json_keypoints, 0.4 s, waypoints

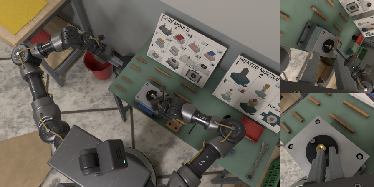R 506 -1 141, 43 51 -74, 77 -64 0, 8. L 520 237 277, 19 -68 -71, 19 -68 70, 28. Base. Camera 82 -179 1347, 30 20 -93, 51 -86 -2
{"right": {"points": [453.9, -62.1, 230.6, 494.8, 8.2, 141.2, 516.5, -10.1, 141.3]}, "left": {"points": [497.8, 319.0, 362.2, 524.6, 221.1, 293.9, 515.6, 253.9, 260.1]}, "base": [0.0, 0.0, 0.000]}

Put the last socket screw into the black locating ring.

{"right": {"points": [453.2, -62.3, 224.2, 497.3, 5.4, 134.9, 512.8, -7.6, 135.0]}}
